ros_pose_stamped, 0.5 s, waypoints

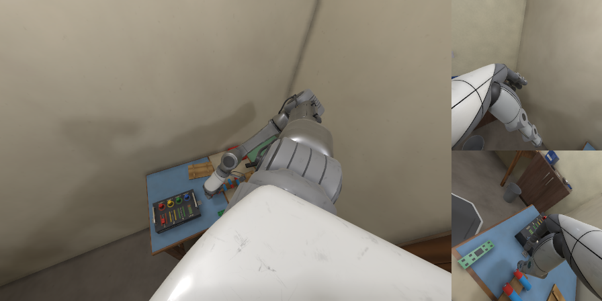R 332 -332 112, 10 -7 -99, 31 95 -4, 13, tips 15 30 134, 16 71 135, 7 47 80, -11 44 71. L 281 417 757, 50 -55 -67, -80 -59 -11, 104, tips 9 10 133, 25 -112 135, 7 -113 135, -11 -113 131. Base. Head -58 47. Camera 95 -67 822, 36 -57 -74, -84 -54 0
right_pose: {position: {x: 0.3316, y: -0.3320, z: 0.1118}, orientation: {x: 0.158, y: 0.986, z: -0.027, w: 0.054}}
right_gripper: {position: 0.0130}
right_thumb: {thumb_x: 0.0152, thumb_y: 0.0298, thumb_z: 0.1338}
right_index: {index_x: 0.0163, index_y: 0.0707, index_z: 0.1352}
right_middle: {middle_x: 0.0072, middle_y: 0.0474, middle_z: 0.0797}
right_ring: {ring_x: -0.0107, ring_y: 0.0437, ring_z: 0.0712}
left_pose: {position: {x: 0.2808, y: 0.4171, z: 0.7565}, orientation: {x: 0.807, y: -0.429, z: 0.383, w: 0.137}}
left_gripper: {position: 0.1037}
left_thumb: {thumb_x: 0.0088, thumb_y: 0.0099, thumb_z: 0.1331}
left_index: {index_x: 0.0249, index_y: -0.1125, index_z: 0.1348}
left_middle: {middle_x: 0.0065, middle_y: -0.1125, middle_z: 0.1353}
left_ring: {ring_x: -0.0113, ring_y: -0.1131, ring_z: 0.1313}
base: {forward: 0.0000, left: 0.0000, turn_left: 0.000}
head: {pan: -1.004, tilt: 0.828}

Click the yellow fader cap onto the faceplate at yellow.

right_pose: {position: {x: 0.2650, y: -0.4338, z: 0.1117}, orientation: {x: 0.432, y: 0.898, z: -0.047, w: 0.074}}
right_thumb: {thumb_x: 0.0151, thumb_y: 0.0297, thumb_z: 0.1338}
right_index: {index_x: 0.0159, index_y: 0.0706, index_z: 0.1351}
right_middle: {middle_x: 0.0071, middle_y: 0.0473, middle_z: 0.0796}
right_ring: {ring_x: -0.0107, ring_y: 0.0438, ring_z: 0.0708}
left_pose: {position: {x: 0.2796, y: 0.4167, z: 0.7568}, orientation: {x: 0.807, y: -0.429, z: 0.383, w: 0.137}}
